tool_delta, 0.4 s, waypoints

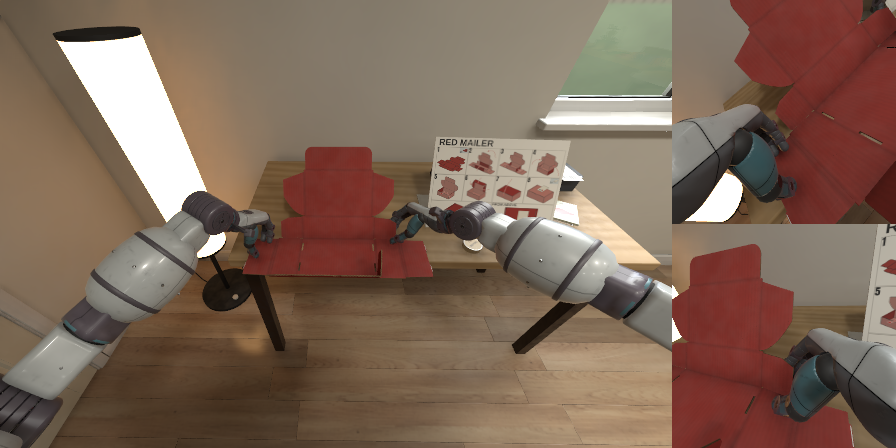R 184 590 591, -61 79 1, -1 -2 100, 34, tips 22 31 153, 30 86 155, 6 85 154. L -236 608 556, 1 100 0, -31 0 -95, 47, tips 20 -24 153, 30 -90 154, 6 -91 154. Base. Head 0 43. Camera 1411, 0 68 73, 100 0 0

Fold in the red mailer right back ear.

R557479527495498490499t500499500i500500500m500501500 L500502511499499501503t501502500i499499500m500499500 B501500500
